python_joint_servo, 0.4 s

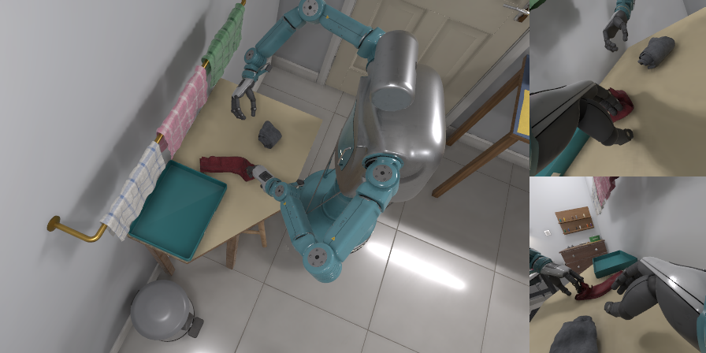R joints 104 33 -137 79 -146 -42 -70, 518 -71 893, -43 73 -53, 80 58 14, 27, tips 15 26 124, 21 67 125, 4 68 125. L joints 80 64 -105 127 20 -32 57, 439 160 822, 16 -14 -98, -73 65 -21, 41, tips 15 -19 124, 21 -74 125, 4 -75 126. Torso joints 258. Base. Camera 464 761 2213, -3 -41 -91, -99 -14 10
right.servo_j([1.811, 0.578, -2.389, 1.386, -2.554, -0.739, -1.216])
right.gripper.move(0.027)
right.move_thumb(0.015, 0.026, 0.124)
right.move_index(0.021, 0.067, 0.125)
right.move_middle(0.004, 0.068, 0.125)
left.servo_j([1.400, 1.115, -1.828, 2.220, 0.356, -0.558, 0.986])
left.gripper.move(0.041)
left.move_thumb(0.015, -0.019, 0.124)
left.move_index(0.021, -0.074, 0.125)
left.move_middle(0.004, -0.075, 0.126)
torso.move(0.258)
base.move(0.000, 0.000, 0.000)

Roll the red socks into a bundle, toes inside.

right.servo_j([1.836, 0.648, -2.422, 1.411, -2.592, -0.769, -1.235])
right.move_thumb(0.015, 0.025, 0.124)
left.move_index(0.021, -0.075, 0.125)
left.move_middle(0.004, -0.074, 0.125)
